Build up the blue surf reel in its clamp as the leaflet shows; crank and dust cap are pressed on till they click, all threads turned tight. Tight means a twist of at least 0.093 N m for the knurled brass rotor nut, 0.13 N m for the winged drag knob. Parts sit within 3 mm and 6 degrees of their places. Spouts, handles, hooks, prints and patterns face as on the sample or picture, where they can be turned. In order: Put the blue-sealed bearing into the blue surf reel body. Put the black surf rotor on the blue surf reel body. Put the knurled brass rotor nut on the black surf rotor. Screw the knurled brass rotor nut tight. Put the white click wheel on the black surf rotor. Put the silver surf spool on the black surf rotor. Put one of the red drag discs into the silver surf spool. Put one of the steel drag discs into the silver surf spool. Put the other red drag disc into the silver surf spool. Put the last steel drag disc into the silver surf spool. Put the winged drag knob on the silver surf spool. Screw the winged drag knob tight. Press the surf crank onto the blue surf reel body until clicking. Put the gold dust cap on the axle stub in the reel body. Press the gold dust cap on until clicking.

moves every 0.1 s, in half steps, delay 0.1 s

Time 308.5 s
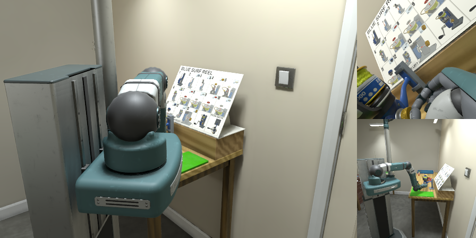C517 R476626573443506582582502557000t518540606i520551608m506543571e482544481

R492500510500498500500m500500497
R490500510
R490500512
R486498514500498500500t501509495i501491495
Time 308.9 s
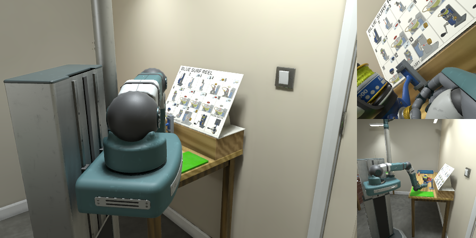C517 R475627574442506581581502558000t517540605i520551607m506544568e481545481

R484498516t503516491i503485490m500500499
R487500518t503520488i503482487m500500497
R487500518500498498500i503483488
R487500518m500500497
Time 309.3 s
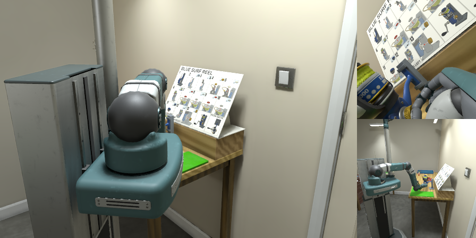C517 R475626574442505581581502558000t517540604i520550606m506544567e481545481

Rm500501498
R485500519m500501498
R487500518i503483489
R494498510t502510494i501492494m500500502
R504494498498502500500t500495501i498510501m500500506
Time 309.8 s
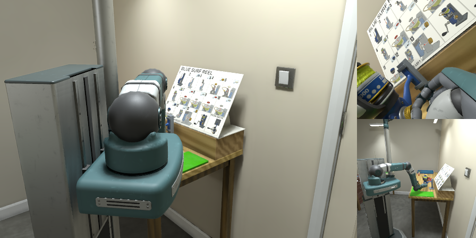C517 R475626574442505581581502558000t517541604i520550606m506545564e481545481

R517490481500504500500t499481502i497522502
R537486461500506500500t499480503m500500506
R547488451500508500500t499484502i497516501m500500505
R547488453500508500500t500492501m500499505
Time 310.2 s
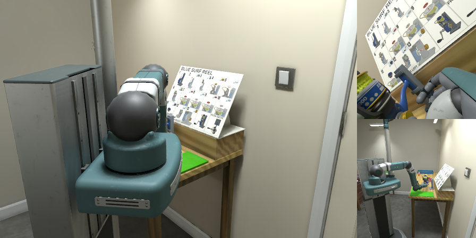C517 R479624569444506583583502556018t516524607i517570608m506544571e482541481

R535490463500506500500t500497500
R523492473500504500500
R510496486
hold
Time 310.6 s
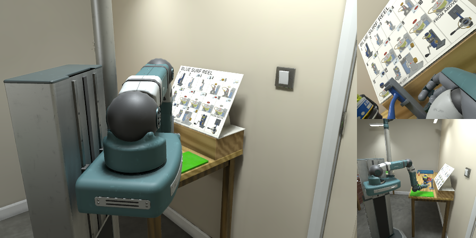C517 R486623562448506585585502552024t516520607i516575608m506543575e487537480

hold
R498500500
hold
R498500500
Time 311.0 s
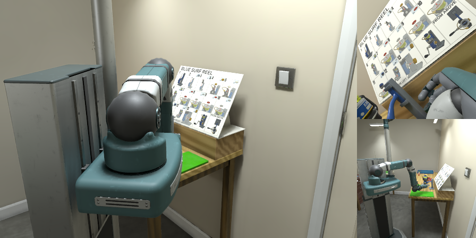C517 R486623562448506585585502552024t516520607i516575608m506543575e487536480

hold
hold
hold
hold
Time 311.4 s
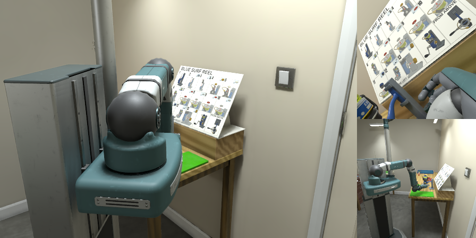C517 R486623562448506585585502552024t516520607i516575608m506543575e487537480

done
